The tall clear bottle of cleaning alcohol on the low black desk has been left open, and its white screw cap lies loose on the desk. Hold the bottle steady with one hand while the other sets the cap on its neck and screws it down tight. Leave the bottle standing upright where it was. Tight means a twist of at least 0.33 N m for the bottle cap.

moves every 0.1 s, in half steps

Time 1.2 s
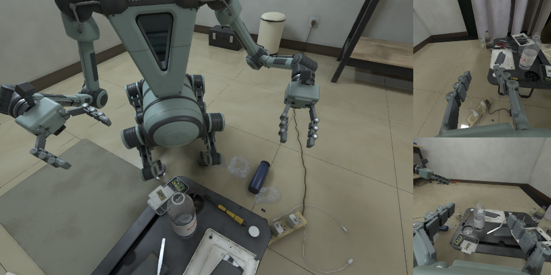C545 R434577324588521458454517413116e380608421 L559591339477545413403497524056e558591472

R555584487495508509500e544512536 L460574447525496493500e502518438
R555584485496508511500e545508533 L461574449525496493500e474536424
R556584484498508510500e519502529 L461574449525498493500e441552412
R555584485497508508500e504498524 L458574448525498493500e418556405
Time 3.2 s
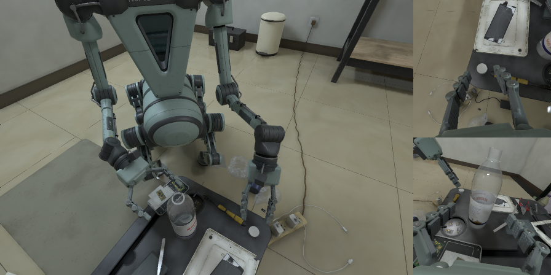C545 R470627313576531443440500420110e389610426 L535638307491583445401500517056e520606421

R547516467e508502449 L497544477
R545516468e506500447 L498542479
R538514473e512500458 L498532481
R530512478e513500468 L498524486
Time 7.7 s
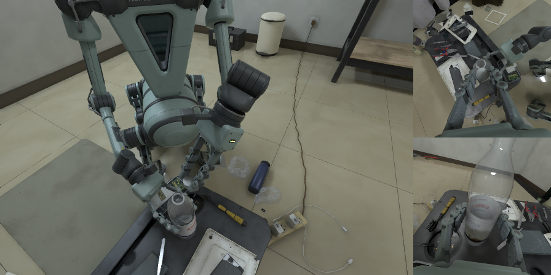C545 R482632305577531443440500420065e392610413 L490591310453583469443499582030e520593397

L473502477
L470504476
L474504481
L483504486
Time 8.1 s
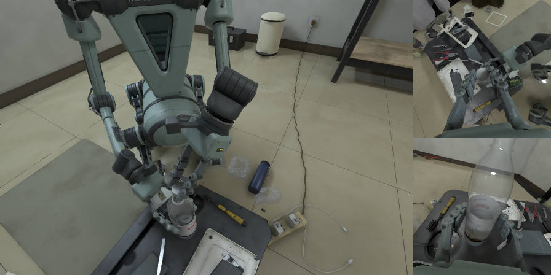C545 R482632305576531443440500420065e392610413 L484591306454583469443499582030e516591394

L490506491
L496508495
L500510500
L500510500
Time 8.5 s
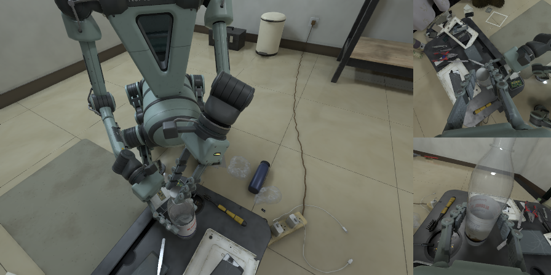C545 R482632305577531443440500420065e392610413 L483593305454583469443499582030e516591394

L500510500
L500512500
L500512500
L500510500
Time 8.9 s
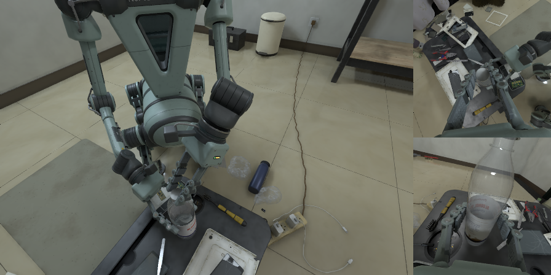C545 R482632305577531443440500420065e392610413 L483596305454583469443499582030e516592395

hold
hold
L500502500500500500520
hold
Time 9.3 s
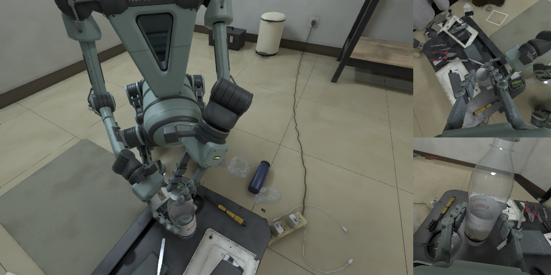C545 R482632305576531443440500420065e392610413 L483596305454583468443500582030e516592395

hold
hold
hold
hold
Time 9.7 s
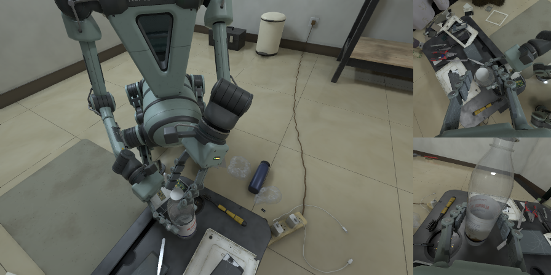C545 R482632305576531443440500420065e392610413 L483596305454583469443500582050e516592395

L500500500502500495500
L500498500508500488500
L497498499514500481500
L497500499518500475500
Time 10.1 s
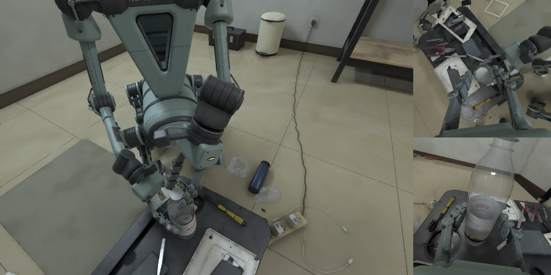C545 R482632305576531443440500420065e392610413 L483596305463590475443500582050e516589391

L497500499520500472500
L499500498520500472500
L499500498519500472500
L497500499519500472500e510450459
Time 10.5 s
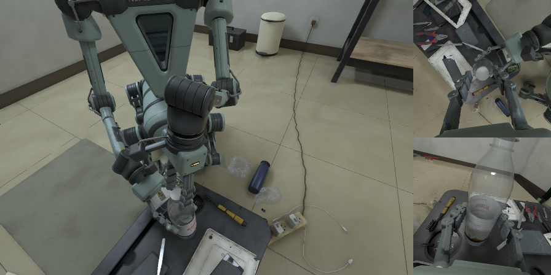C545 R482632305576531443440500420065e392610413 L482596305484598489443500582050e513581382

L497500499519500472500e531438456
L502500499518500475500e533434460
L502500499512500482500e520450472
hold
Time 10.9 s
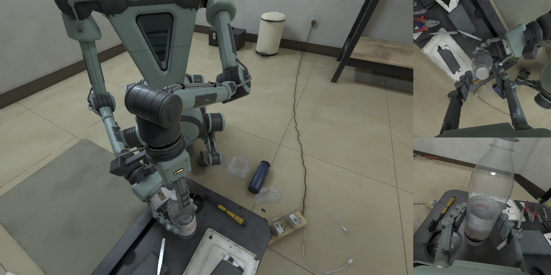C545 R482632305576531443440500420065e392610413 L482596304501600500443500582050e519568374

hold
hold
L498500501500500500460
L500500500500500500460
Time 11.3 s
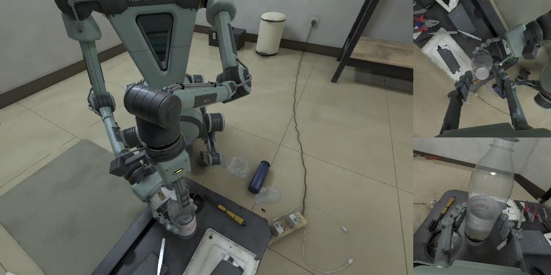C545 R482632305577531443440500420065e392610413 L482596304500600500443500582050e519567374

L500500500500500500460
hold
L500500500500500500460
L500500500500500500460
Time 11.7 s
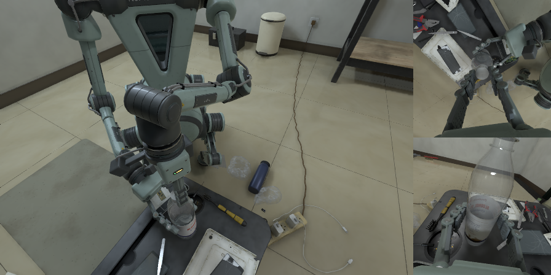C545 R482632305577531443440500420065e392610412 L482596304500600500443500582031e519567374

hold
hold
L500500500500514500500
L500500500500538500500
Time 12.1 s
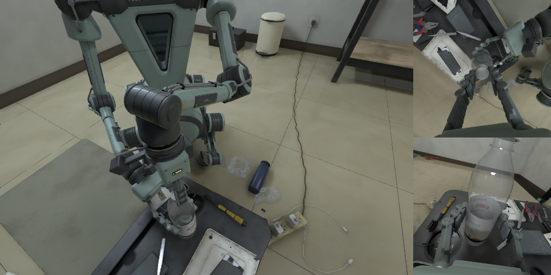C545 R482632305576531443440500420065e392610413 L482596304500600500450500587030e519567374

L500500500500564500500e526482495
L499500498500588500500e554456488
L500500500500602500500e563438484
L500502500501606502500
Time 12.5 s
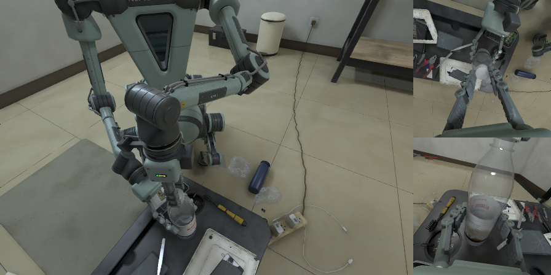C545 R482632304576531443441500420066e392610412 L482596304501600500506500600030e529559371

L500502500501606502500e524470494
L500502500500608500500
L500502500500608500500
L500502500500608500500
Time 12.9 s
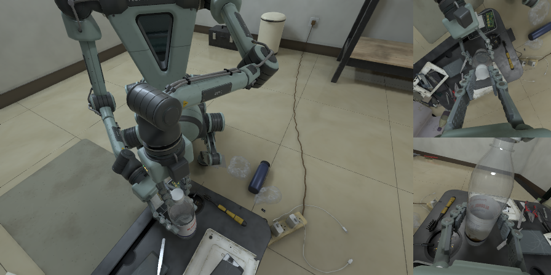C545 R482632305576531443440500420065e392610413 L482596304500600500577500564030e533553370

L500502500500606500500
L501502502500606500500
L500502500500608500500e511478495
L500502500502608499500
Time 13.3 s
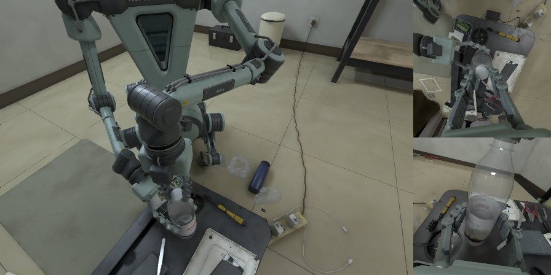C545 R482632305576531443440500420065e392610413 L482597304500600500598500478030e535550370

L500502500502608499500
L501502502500608500500
L503502501500606500500
L502502499500606500500
